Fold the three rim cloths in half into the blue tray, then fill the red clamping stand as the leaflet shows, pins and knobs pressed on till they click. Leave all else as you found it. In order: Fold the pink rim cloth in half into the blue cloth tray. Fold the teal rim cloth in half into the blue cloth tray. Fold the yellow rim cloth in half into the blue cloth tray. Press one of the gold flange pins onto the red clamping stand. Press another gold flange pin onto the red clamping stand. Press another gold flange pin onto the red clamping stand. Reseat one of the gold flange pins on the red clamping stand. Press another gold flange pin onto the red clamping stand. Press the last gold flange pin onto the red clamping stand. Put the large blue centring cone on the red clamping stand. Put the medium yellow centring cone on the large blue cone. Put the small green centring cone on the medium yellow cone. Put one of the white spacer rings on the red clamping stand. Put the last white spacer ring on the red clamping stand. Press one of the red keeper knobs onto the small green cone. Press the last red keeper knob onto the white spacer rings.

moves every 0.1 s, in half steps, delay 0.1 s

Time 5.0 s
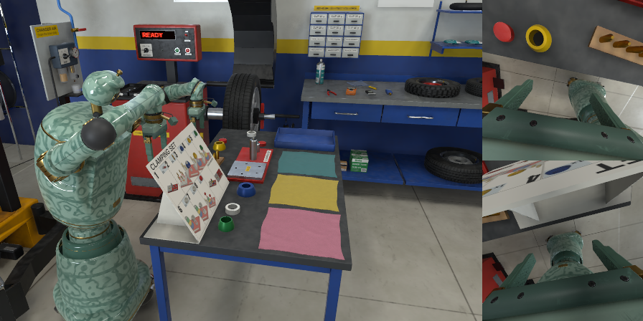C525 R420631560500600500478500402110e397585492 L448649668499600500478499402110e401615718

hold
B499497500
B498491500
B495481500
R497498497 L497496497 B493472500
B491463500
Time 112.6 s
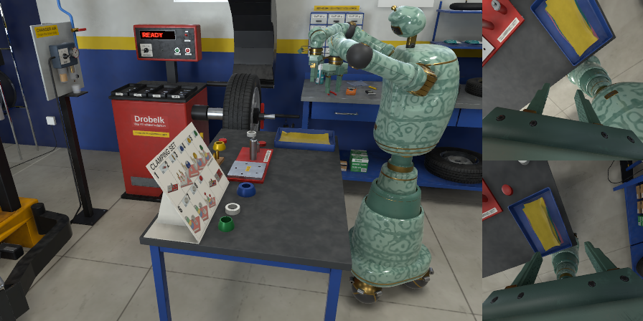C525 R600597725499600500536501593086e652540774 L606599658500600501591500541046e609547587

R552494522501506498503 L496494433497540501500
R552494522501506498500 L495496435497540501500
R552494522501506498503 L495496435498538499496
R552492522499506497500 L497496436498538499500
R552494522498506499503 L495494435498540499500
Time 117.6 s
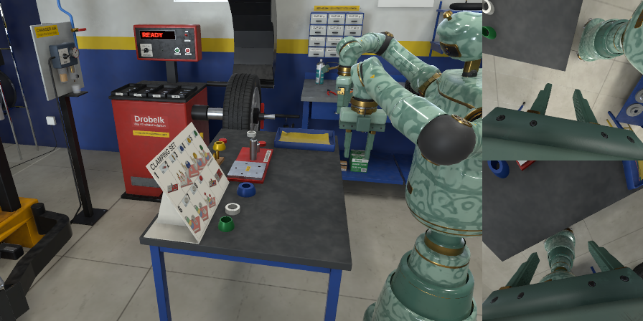C525 R596595576500600500546500589095e646542632 L576597468500600500598500479042e592558402

B498558499
B498557500
B498556500
B498554499
B498551499
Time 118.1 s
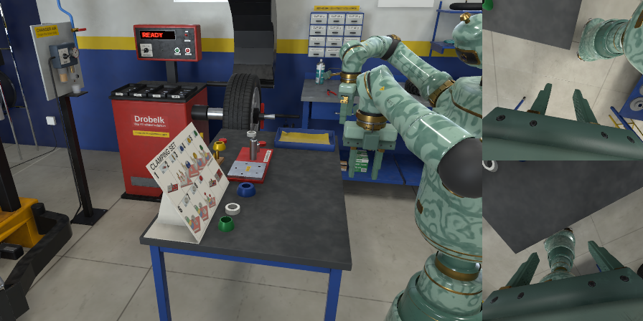C525 R591595547500600500546500589095e641542602 L570597439500600500598500479042e586558373

B498549500
B498547500
B498545500
B499543500
B499540499
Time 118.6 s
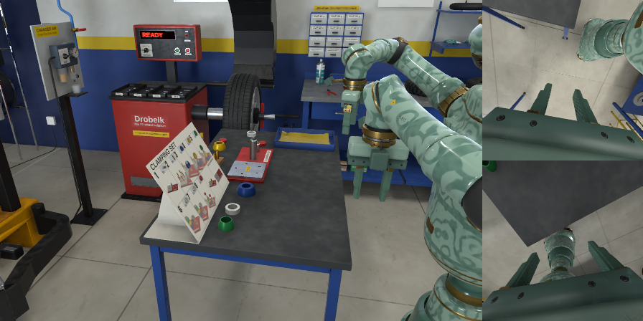C525 R587595522500600500546500589095e637542577 L566597414500600500598500478042e582558348

B499537499
B498534500
B499531500
B499528500
B499525500
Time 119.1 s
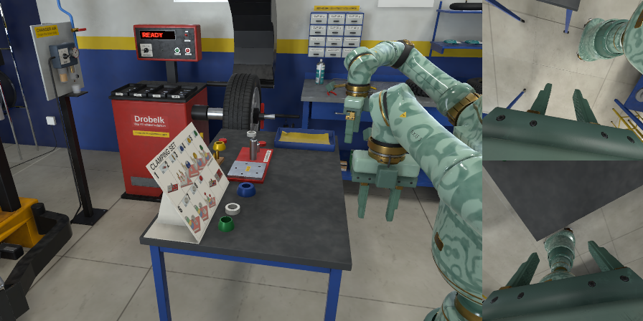C525 R584594505500600500546500589095e633542559 L563597397500600500598500478042e578558329

B499522500
B499518500
B499515500
B500511500
B500508499
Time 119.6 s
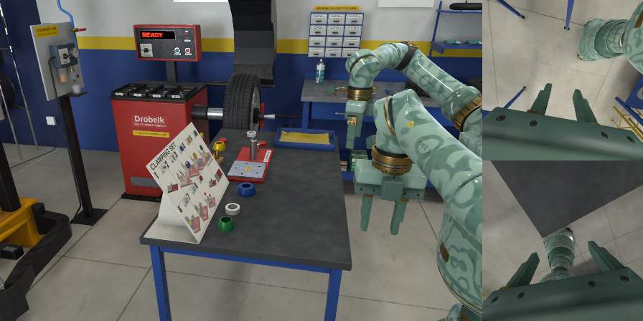C525 R582595495500600500546500589095e632542548 L561597387500600500598500478042e576558319

B500505500
B500503499
B500503496
B500507491
B500512486
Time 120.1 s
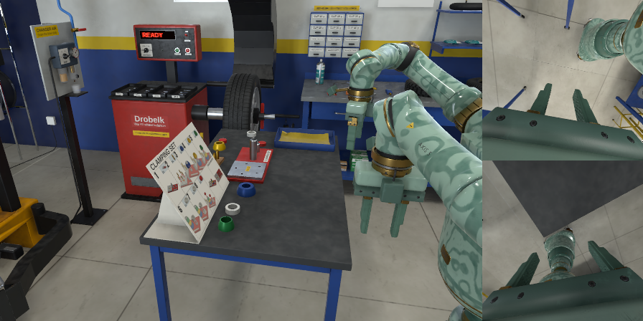C525 R582595493500600500547500588095e632542546 L560597386500600500597500477042e575558317

B500516481
B501520476
B501525470
B501530464
B501534460
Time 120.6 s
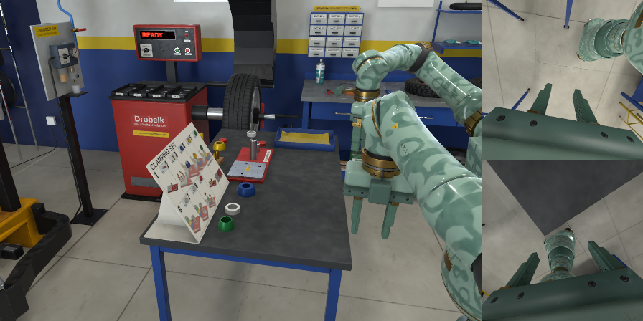C525 R586595490500600500554500584095e639542539 L555597385500600500595500469042e565558315

B502537456
B502541451
B503545447
B503548443
B503550440
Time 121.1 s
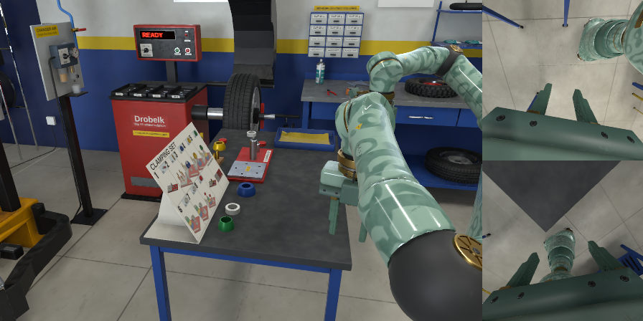C525 R593595482500600500568500574095e653542522 L544597383499600500588500453042e543558313

B503553437
B504556434
B504558431
B504560429
B504561427
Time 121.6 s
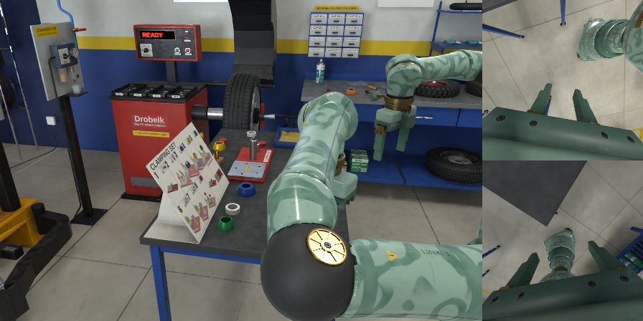C525 R599595470500600500583500556095e667542495 L529597385500600500575500434042e512558317

B505562425
B505563425
B505564424
B505564424
B505564424
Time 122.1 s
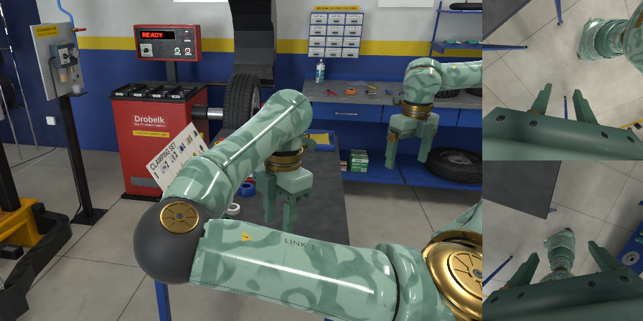C525 R604595454500600500595500531095e675542461 L513597392500600500554500416042e479558330

B504564424
B504563425
B505562427
B505560428
B504559430
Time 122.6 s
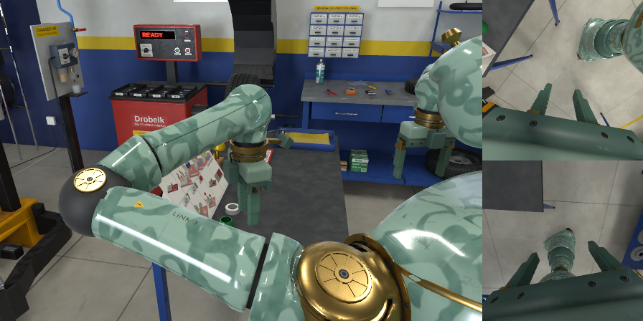C525 R603594438500600500600500505095e674542425 L499597402500600500530500405042e450558352

B504557433
B504554436
B503551439
B503549442
B503546445
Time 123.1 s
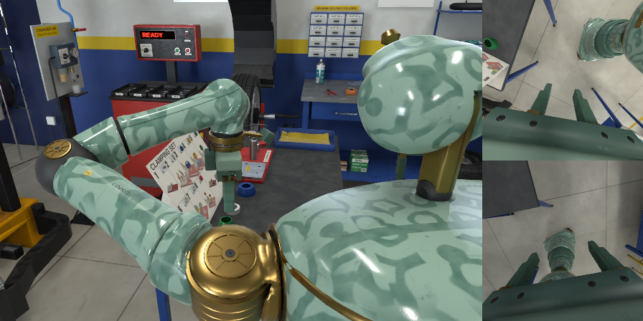C525 R599595424500600500598500481095e665542394 L490597414500600500507500400042e430558377

B502542450
B501538454
B501535458
B502531463
B501527469
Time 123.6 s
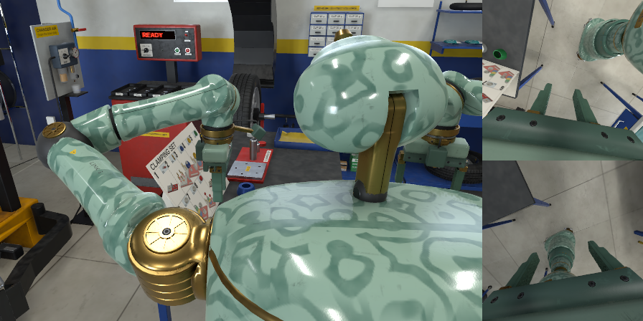C525 R595595415500600500594500465095e654542374 L485597423500600500490500401042e419558398

B501523474
B500518478
B500513483
B500509489
hold
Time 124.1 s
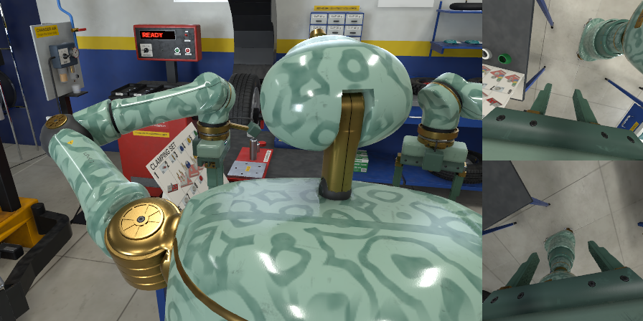C525 R592595411500600500590500457095e647542364 L483597428500600500482500402042e415558410

B500504499
B500508500
B501516499
B501524498
B500531498
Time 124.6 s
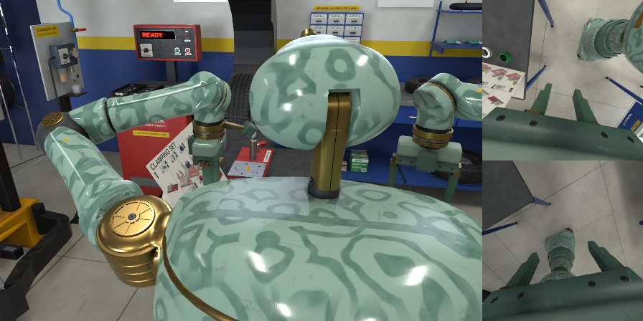C525 R588595412500600500590500457095e643542364 L479597429500600501481500402042e412558412

B500537498
B501543498
B501549497
B501554497
B501557496
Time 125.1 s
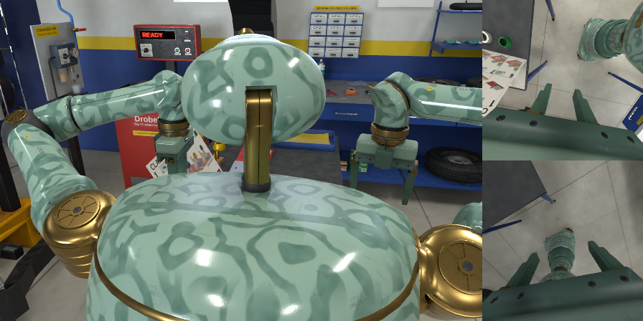C525 R567595416500600500590500456095e623542367 L459597434500600500480500402042e393558417

B501559496
B501561496
B502561497
B502560497
L500500500 B501558497
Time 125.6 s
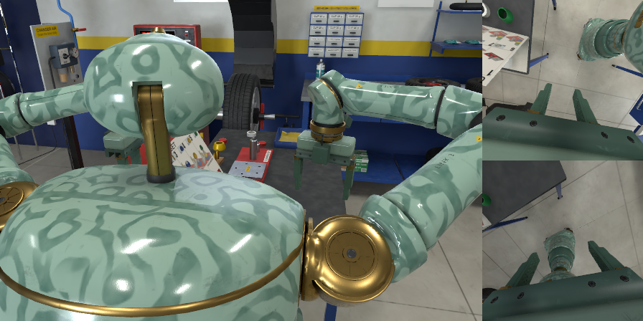C525 R538595421500600500589500455095e594542372 L429597442500600500479500402042e364558425

B501555496
B501551497
B501546497
B501540498
B501534498
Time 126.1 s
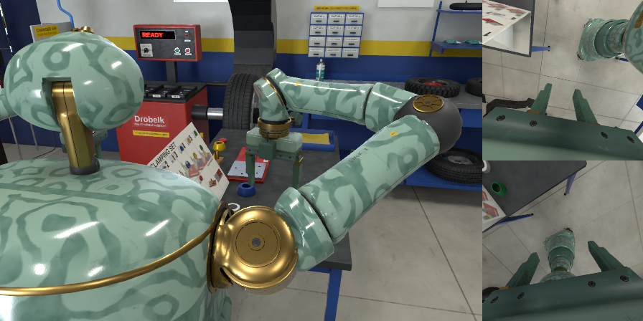C525 R513595427500600500589500454095e567542377 L405597448500600500478500402042e338558433

B500527499
B500519499
B500511499
hold
hold
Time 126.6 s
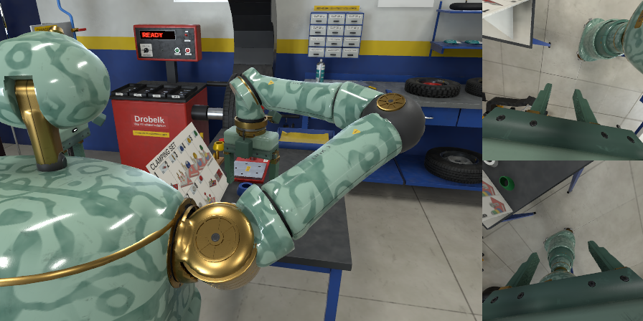C525 R502595429500600500588500453095e555542379 L395597451500600500478500403042e326558436

hold
hold
hold
B500501499
B500503497
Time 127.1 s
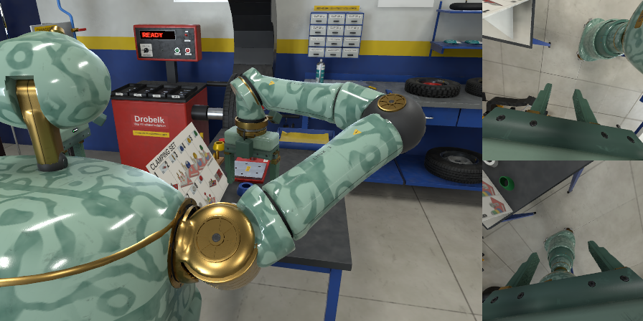C525 R503595429500600500588500453095e555542379 L395597451500600500478500403042e326558436

B500506493
B500510489
B500515485
B500519481
B501523477
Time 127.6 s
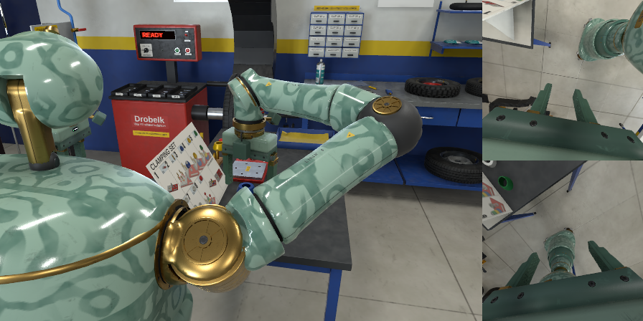C525 R501595427500600500587500450095e552542376 L394597453500600500474500403042e325558440

B501527473
B501530469
B501534465
B501537461
B501541458
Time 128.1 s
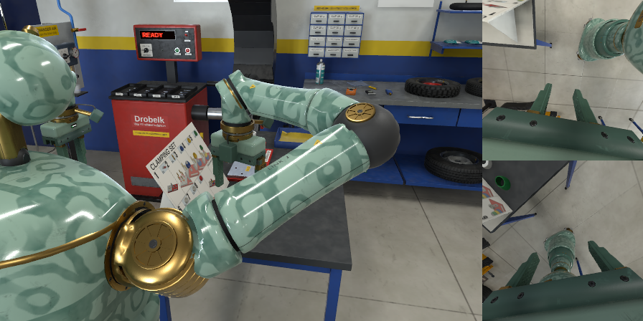C525 R494595423500600500581500441095e540542367 L391597461500600500464500407042e321558454

B501544455
B502547452
B502549449
B502552447
B502554444
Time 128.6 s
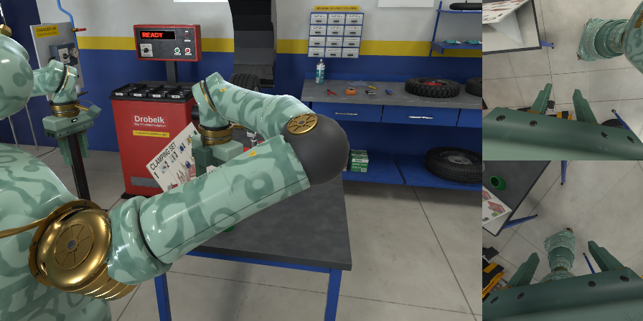C525 R483595418500600500569500428095e520542355 L388597473500600500448500414042e318558478

B503557442
B503559440
B503560438
B503561437
B504563436
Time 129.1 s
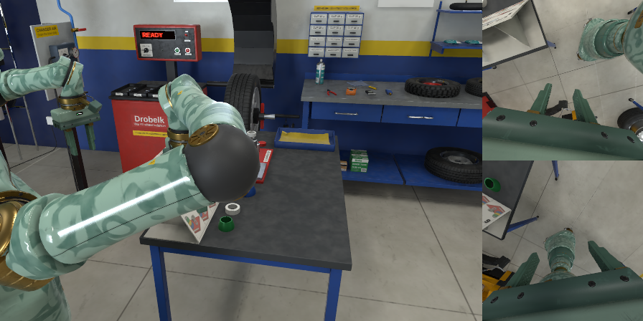C525 R468595415500600500552500415095e491542346 L386597488500600500431500428042e319558508

B504564435
B504564434
B504564433
B504564433
B503564434
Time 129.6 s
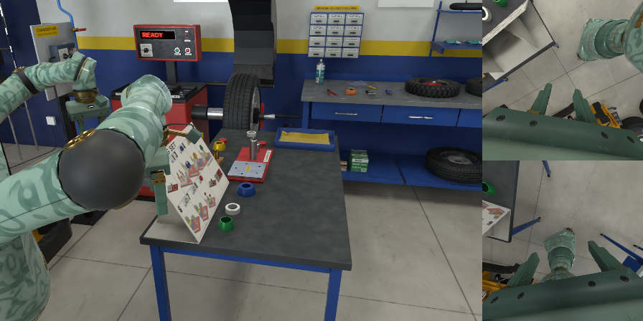C525 R451595415500600500531500405095e457542342 L389597506500600500416500446042e328558540

B503564434
B503564435
B503563436
B503561437
B504559439
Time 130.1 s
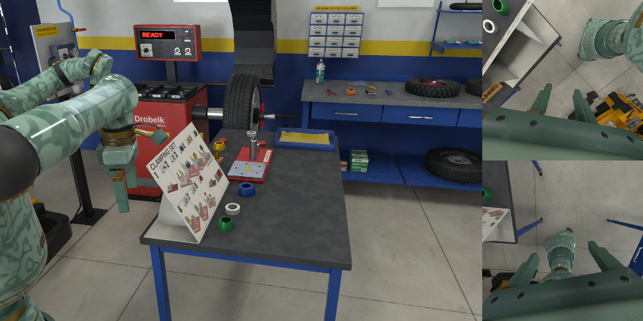C525 R435595419500600500508500400095e423542347 L396597522500600500406500467042e345558569

B503558441
B503556443
B503554444
B502551447
B502549450
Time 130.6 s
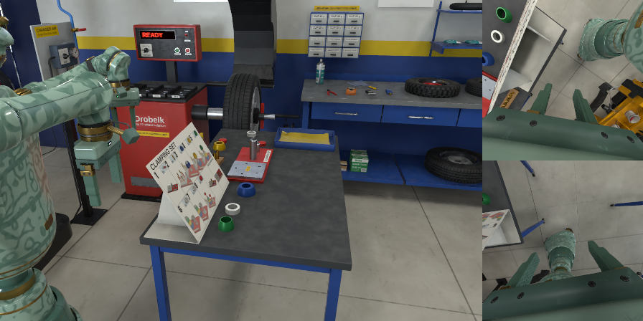C525 R421595425500600500487500401095e395542358 L405597534500600500401500487042e365558592

B502546453
B502543456
B501540459
B501537462
B501533466
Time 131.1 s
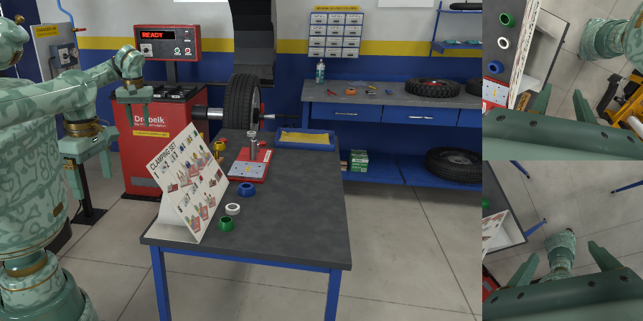C525 R412595432500600500471500404095e375542370 L413597542500600500400500504042e384558606

B501529470
B500526474
B500522477
B500518481
B500514486
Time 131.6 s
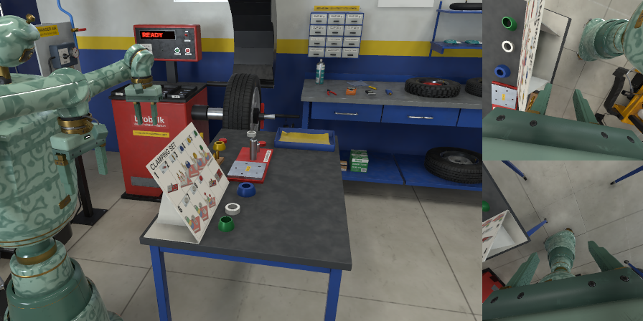C525 R407595437500600500462500408095e363542380 L419597547500600500401500514042e398558613

B500510490
B500505494
B500503498
B501506500
B502512500
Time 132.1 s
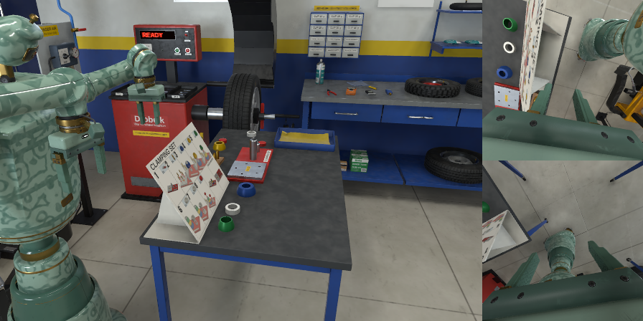C525 R406595439500600500459500409095e359542383 L421597548500600500401500516042e402558615

B503520500
B505528500
B506535500
B507541500
B507547500
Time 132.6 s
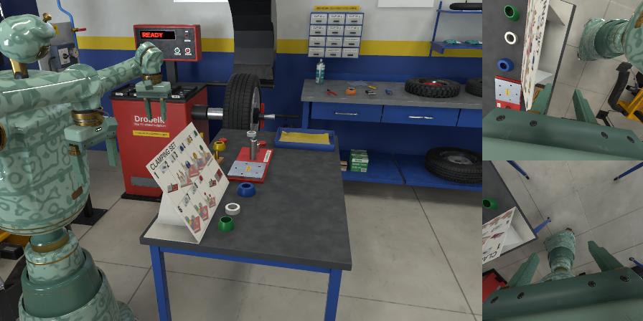C525 R410595452500600500459500409095e363542394 L425597561500600500401500516042e406558627

B508553499
B509558499
B510561500
B510564500
B511566500
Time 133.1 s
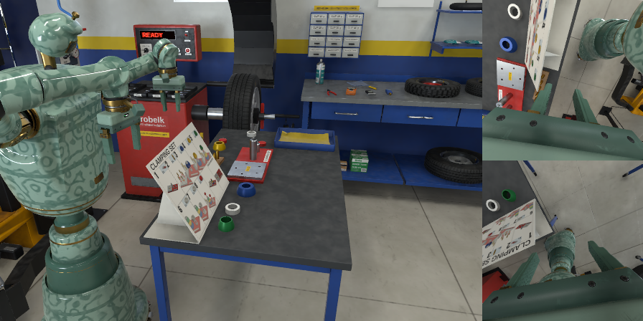C525 R419595480500600500459500409095e372542421 L434597589500600500401500516042e414558653

B511568499
B511568499
B510567499
B510565500
B510563500
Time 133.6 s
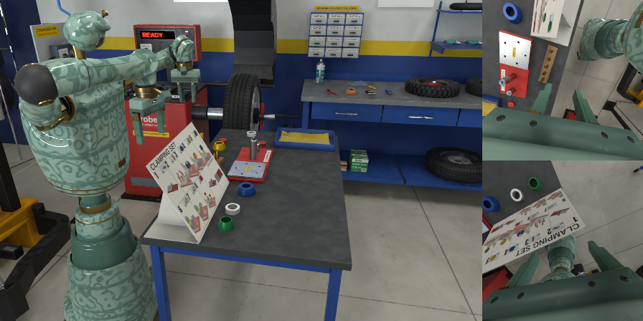C525 R430595513500600500459500409095e383542454 L446597622500600500401500516042e426558686

B510559500
B509555500
B508550500
B507544499
B506537499
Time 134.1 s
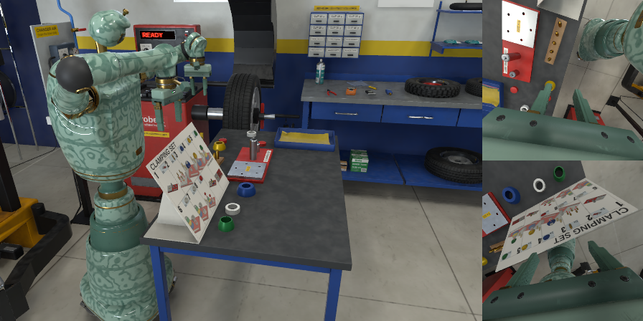C525 R440595541500600500459500409095e392542483 L455597650500600500401500516042e435558715

B505531500
B504524500
B502516500
hold
hold
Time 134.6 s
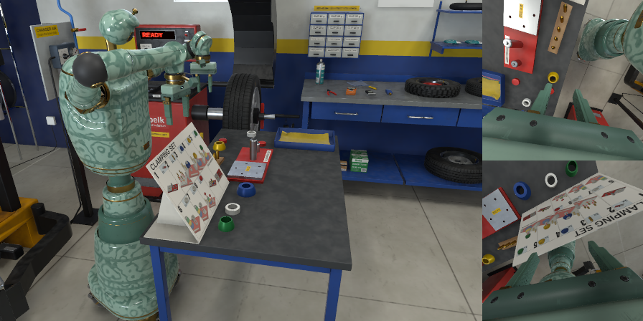C525 R444595553500600500459500409095e397542497 L459597662500600500401500517042e440558729

hold
hold
hold
hold
hold
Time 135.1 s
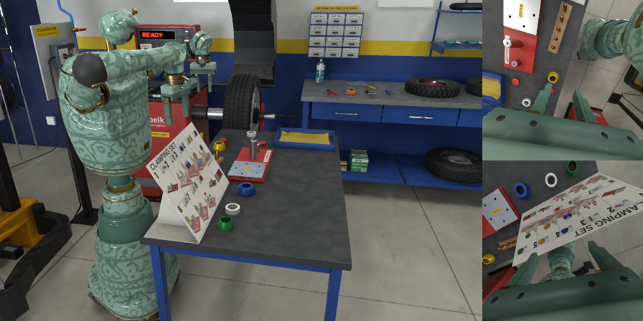C525 R444595553500600500459500409095e397542498 L459597662500600500401500517042e440558729

hold
B502500499
B507501496
B513502492
B518502488
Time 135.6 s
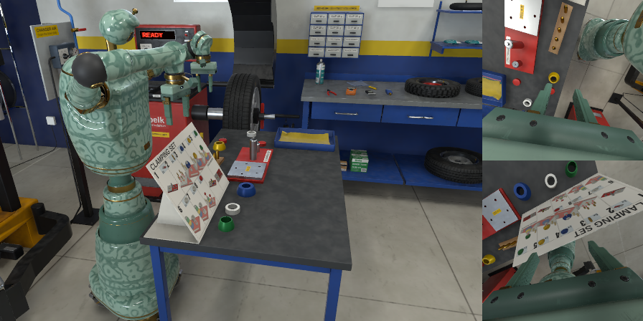C525 R444594552500600500458500409095e397542497 L460597661501600500402501517042e442558729

B522502486
B524503485
B525503485
B523502486
B520502487
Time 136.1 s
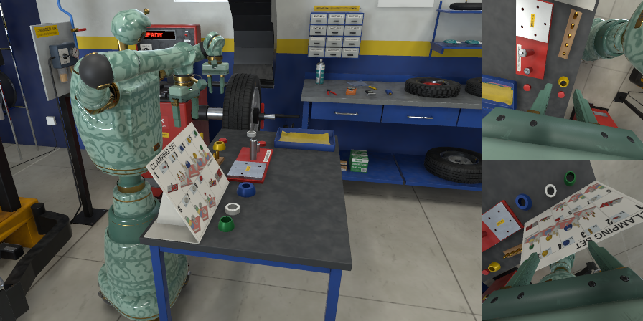C525 R453595547500600500454500411095e402542495 L475597655500600500403500522042e458558724

B515502490
B510501494
hold
hold
hold
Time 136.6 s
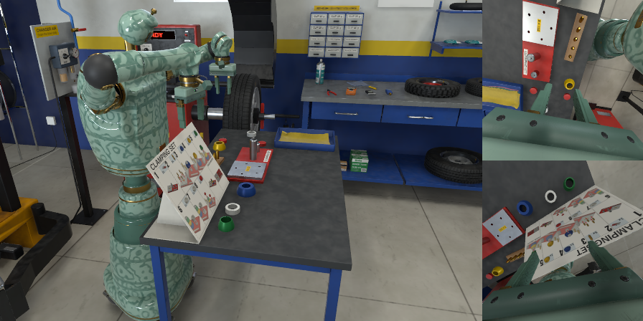C525 R457595544500600500451500413095e405542493 L481597652500600500403500525042e468558721

L497536492
L498574484
L496592479
L496590479500498500500
L493590480
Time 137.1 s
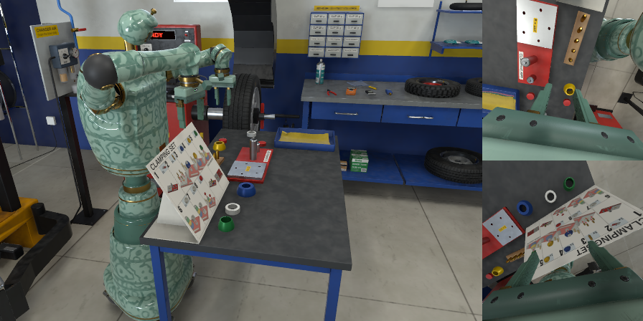C525 R457595544500600500451500413095e405542493 L480612648500600501403500525042e470564719

L495590481498498499500
L496590479
L496592479
L496592479498498499500
L495584481
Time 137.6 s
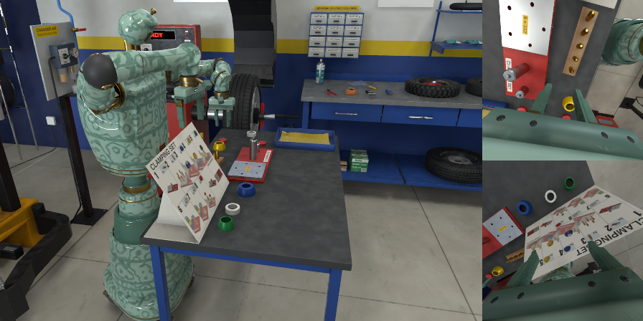C525 R457595544500600500451500413095e405542493 L479636643500600501403500523042e474579715

L496554488
hold
hold
L500498500500500500500
hold
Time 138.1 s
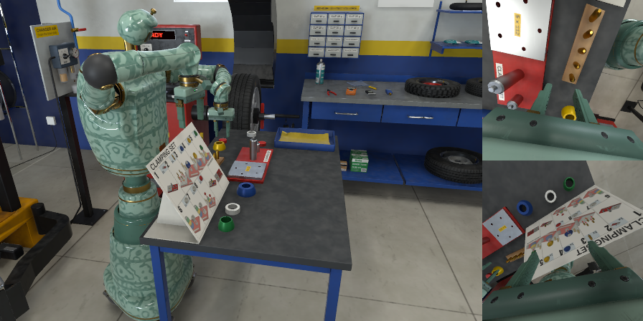C525 R456595544500600500451500413095e405542493 L479645641500600500403500523042e474586713

hold
hold
hold
L484526506500500500495
L472552510500500500492
L464566513
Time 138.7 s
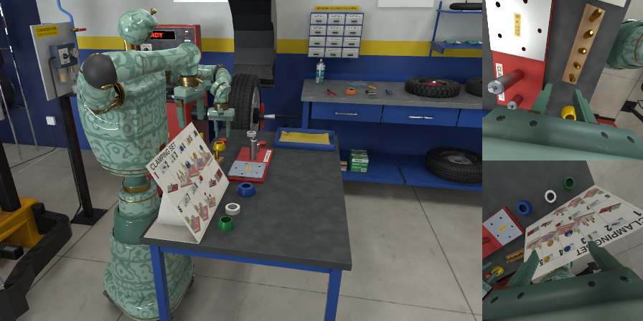C525 R456595544500600500451500413095e405542493 L478647641500600500403500523036e474587713

L467560512
L475538507
L490514502
hold
hold
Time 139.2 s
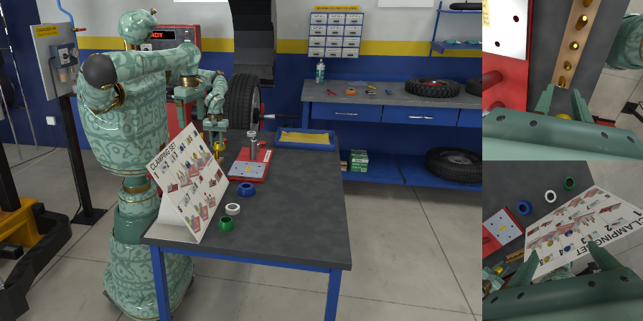C525 R456595544500600500451500413095e405542493 L471659644500600500403500523034e471594715

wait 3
L500500500
hold
L500500500
hold
hold
L499528497
L500554494
L500560496
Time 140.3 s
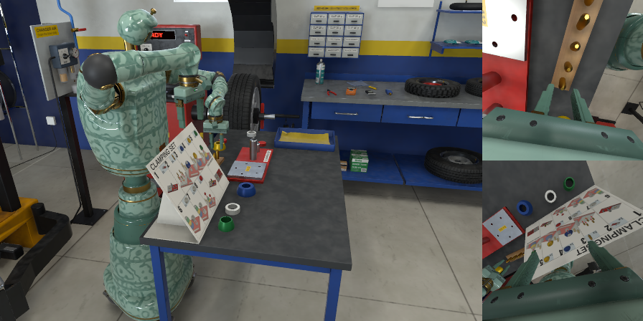C525 R456595544500600500451500413095e405542493 L472663643500600500403500523034e471596715

L501546498
L500526500e490522502
hold
hold
hold
